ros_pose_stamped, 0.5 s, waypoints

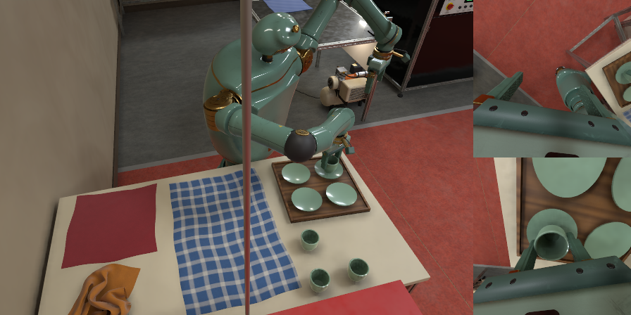R 411 26 859, 0 0 -100, -29 -96 1, 57. L 391 373 1030, 0 0 -100, 0 -100 0, 110. Base. Camera 734 -900 1774, -47 55 -69, 77 64 -2
right_pose: {position: {x: 0.4106, y: 0.0255, z: 0.8589}, orientation: {x: 0.989, y: -0.148, z: -0.001, w: 0.002}}
right_gripper: {position: 0.0568}
left_pose: {position: {x: 0.3905, y: 0.3728, z: 1.0303}, orientation: {x: 1.000, y: -0.001, z: 0.002, w: 0.001}}
left_gripper: {position: 0.1100}
base: {forward: 0.0000, left: 0.0000, turn_left: 0.000}

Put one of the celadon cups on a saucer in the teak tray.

right_pose: {position: {x: 0.4098, y: 0.0251, z: 0.8581}, orientation: {x: 0.988, y: -0.152, z: -0.001, w: -0.002}}
right_gripper: {position: 0.0818}
left_pose: {position: {x: 0.3899, y: 0.3726, z: 1.0308}, orientation: {x: 1.000, y: 0.000, z: 0.000, w: 0.000}}
base: {forward: 0.0003, left: 0.0000, turn_left: 0.000}
